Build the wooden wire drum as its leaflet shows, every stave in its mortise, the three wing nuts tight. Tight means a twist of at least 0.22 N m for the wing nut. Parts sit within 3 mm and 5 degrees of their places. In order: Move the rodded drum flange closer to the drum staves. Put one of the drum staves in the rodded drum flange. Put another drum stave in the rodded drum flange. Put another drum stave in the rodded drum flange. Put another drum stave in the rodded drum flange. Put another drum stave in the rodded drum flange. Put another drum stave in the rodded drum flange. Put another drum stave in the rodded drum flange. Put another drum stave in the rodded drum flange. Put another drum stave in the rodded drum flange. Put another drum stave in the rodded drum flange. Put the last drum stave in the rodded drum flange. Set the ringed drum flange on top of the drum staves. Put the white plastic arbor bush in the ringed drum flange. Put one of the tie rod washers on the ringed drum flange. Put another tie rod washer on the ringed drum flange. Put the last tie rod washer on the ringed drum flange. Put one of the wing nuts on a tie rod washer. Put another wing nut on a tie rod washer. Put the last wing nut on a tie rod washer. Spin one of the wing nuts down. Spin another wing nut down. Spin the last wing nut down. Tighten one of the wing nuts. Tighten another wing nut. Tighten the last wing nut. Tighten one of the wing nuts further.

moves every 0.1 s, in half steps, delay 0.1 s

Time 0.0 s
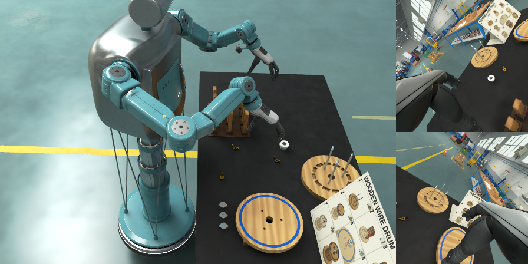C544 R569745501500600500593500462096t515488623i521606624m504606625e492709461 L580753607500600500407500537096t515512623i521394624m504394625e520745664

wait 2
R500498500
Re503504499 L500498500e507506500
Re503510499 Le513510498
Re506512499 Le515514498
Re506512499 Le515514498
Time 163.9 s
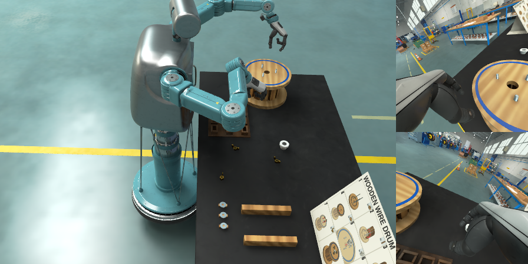C544 R573774588505597523597501475026t516518624i515575625m506543574e533737509 L614774702483595472408494538025t515481625i515425625m507456574e531734740

R472482398489492503500
R473482399489490503500
R473482399490490501500
R472484398490490501500
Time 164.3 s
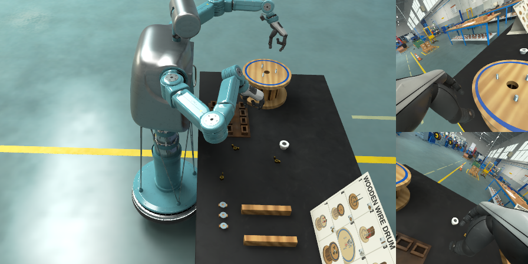C544 R568771569503598517598501480026t516518624i515575625m506543574e518736497 L614774702483595472408494538025t515481625i515425625m507456574e531734740

R472484398490490501500
R472482398490490501500
R472482398490492501500
R473482399490492501500
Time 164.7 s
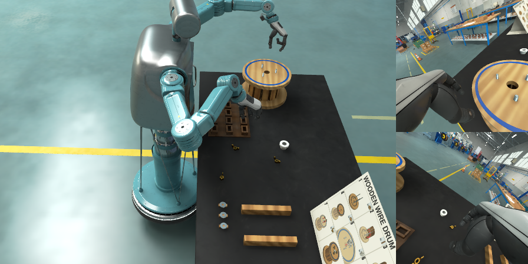C544 R561767545502600510599499488026t516518624i515575625m506543574e487737487 L614774702483595472408494538025t515481625i515425625m507456574e531734740

R472486400489490503500
R474488402489490503500e419510502
R477494415492492502500e439516504
R482500437494494501500e456512506
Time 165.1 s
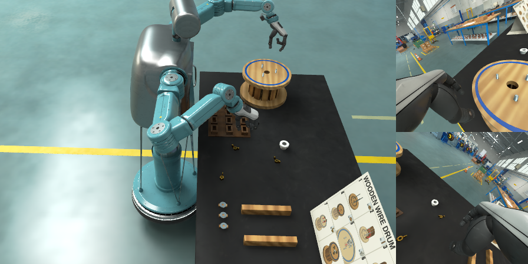C544 R555764524500600503600500495026t515518624i515575625m506543574e470739487 L614774702483595472408494538025t515481625i515425625m507456574e531734740

R490504463
hold
R500500496498500499500
hold
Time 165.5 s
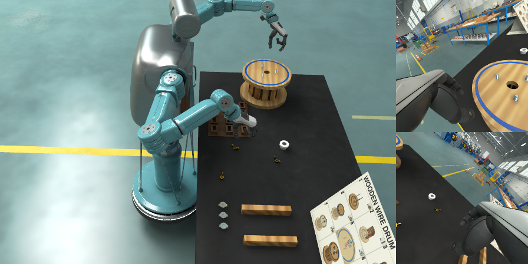C544 R553765517500600501600500497026t515518624i515575625m506543574e466740488 L614774702483595472408494538025t515481625i515425625m507456574e531734740

R500500500
B500499499
B501492493
B502479483
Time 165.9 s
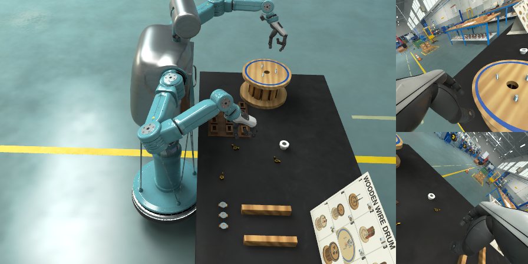C544 R553765517500600501600500497026t516518624i515575625m506543574e466740488 L614774701483595473408494538025t515481625i515425625m507456574e531734740

B503464471
B503452461
B503445455
B504442453
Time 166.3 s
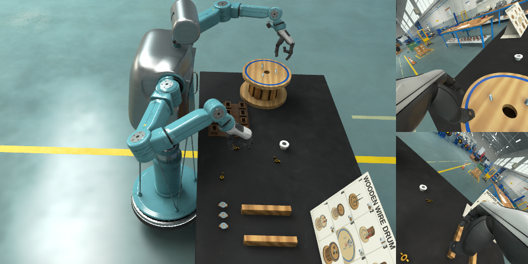C544 R543765491500600500599500487026t515518624i515575625m506543574e451740468 L622775669480594474412494547025t515481625i515425625m507456574e545734711

B504444455
B503450459
B502460467
B502474478
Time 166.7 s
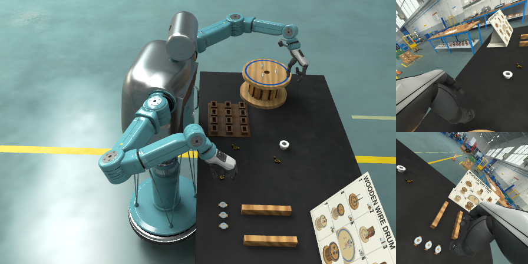C544 R525765458501600501597500474026t515518624i515575625m506543574e432740449 L627774623477595478419494559025t515481625i515425625m507456574e556734678

B501489490
hold
hold
hold
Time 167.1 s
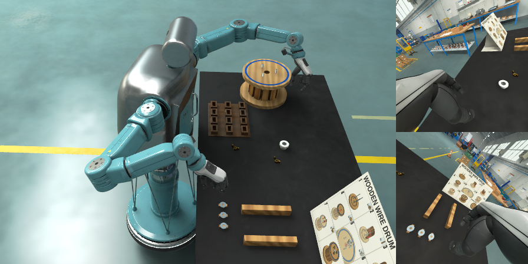C544 R521765452501600501596500471026t515518624i515575625m506543574e429740447 L627774614476595478421494561025t515481625i515425625m507456574e557734673

hold
hold
L499500502
hold
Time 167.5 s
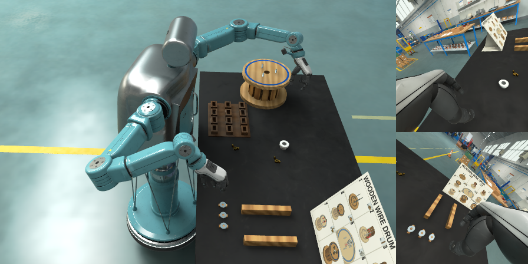C544 R521765452501600501596500471026t515518624i515575625m506543574e429740447 L627774615476595478421494561025t515481625i515425625m507456574e557734674

hold
hold
hold
L493514481502502497500t500504500i500496500
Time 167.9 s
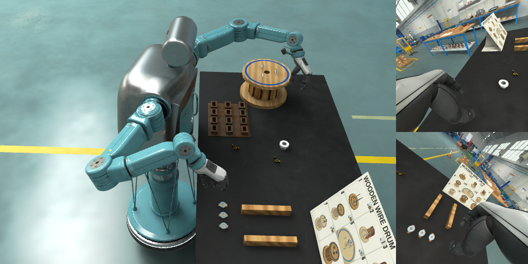C544 R521765452501600501596500471026t515518624i515575625m506543574e429740447 L627774615476595478421494561025t515481625i515425625m507456574e557734674

L488530459506502494500t500507500i500493500
L481546436508502491500
L477556420509504489500
L472564412509504489500
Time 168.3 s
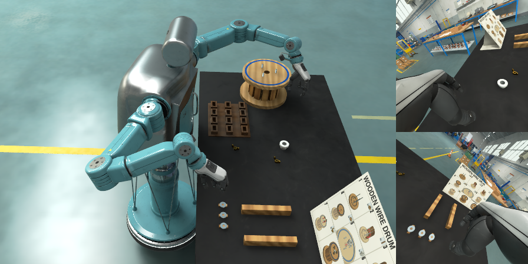C544 R521765452501600500596500471026t516518624i515575625m506543574e429740447 L624781605480596482421495562035t515487625i515419625m507456574e558736672

L472564412510504487500e521504466
L473564410510504487500e524502458
L471564409510504487500e527506449
L471566409510504487500e527510441
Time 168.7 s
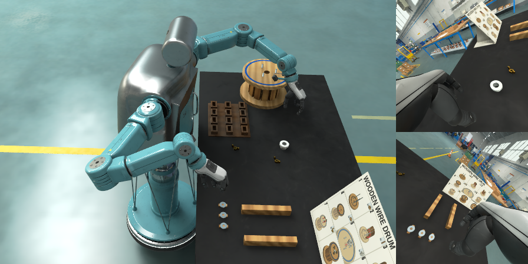C544 R521765452500600500596500471026t516518624i515575625m506543574e429740447 L619795587488599490423497564036t515488625i515418625m507456574e563737663

L473564410510506487500
L474564413510506487500
L476562421507504488500
L483554445505502491500
